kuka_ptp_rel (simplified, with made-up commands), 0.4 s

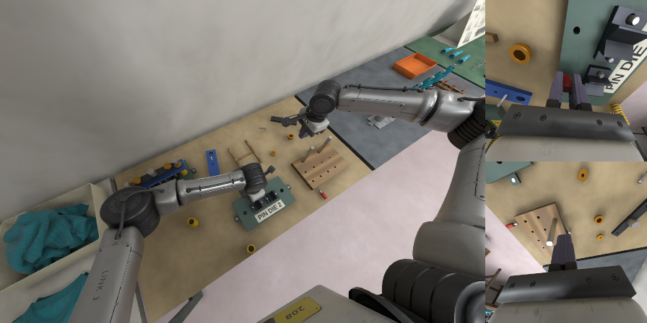R joints 103 68 -116 108 90 -75 -52, 470 -401 195, 0 0 -100, 100 0 0, 0. L joints 70 -3 -102 91 70 -80 14, 377 -134 55, 0 0 -100, -99 -11 0, 14. Torso joints 370. Base. Head -24 62. Camera 218 -26 700, 42 -19 -89, -41 -91 0

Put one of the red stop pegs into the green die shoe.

R: GRIP(34.0)
L: PTP_REL {A1 -0.39, A2 -0.03, A3 -0.23, A4 -0.46, A5 -0.26, A6 0.31, A7 -0.25}
L: GRIP(24.5)
